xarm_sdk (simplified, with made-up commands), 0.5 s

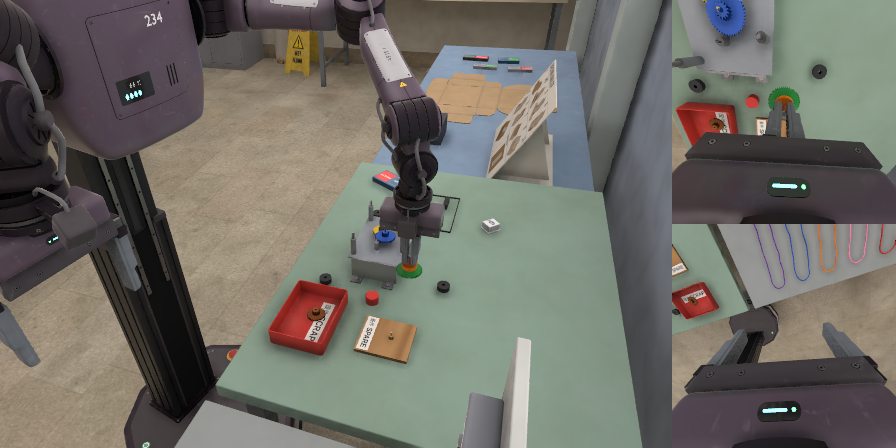R 417 -359 360, 0 0 -100, 0 -100 0, 110. L 551 173 106, 0 0 -100, 98 21 0, 6. Base. Camera 845 -512 711, -46 68 -58, 85 53 -5
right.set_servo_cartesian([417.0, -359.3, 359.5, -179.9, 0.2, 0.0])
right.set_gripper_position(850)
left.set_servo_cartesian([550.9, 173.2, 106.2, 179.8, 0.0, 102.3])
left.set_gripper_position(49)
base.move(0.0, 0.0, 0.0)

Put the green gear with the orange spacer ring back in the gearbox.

right.set_servo_cartesian([416.8, -358.7, 359.8, -179.9, 0.1, 0.0])
left.set_servo_cartesian([466.0, 218.5, 138.1, 180.2, -0.1, 102.4])
left.set_gripper_position(0)
base.move(0.0, -0.1, 0.0)
